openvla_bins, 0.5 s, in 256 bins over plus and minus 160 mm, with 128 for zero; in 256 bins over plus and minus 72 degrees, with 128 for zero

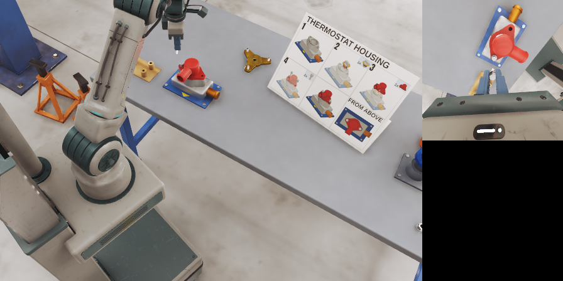R -113 -326 1343, -2 54 84, 2 84 -54, 12. Base. Camera 1144, 2 -54 -84

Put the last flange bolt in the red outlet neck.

189 167 120 128 127 125 0 128 128 128
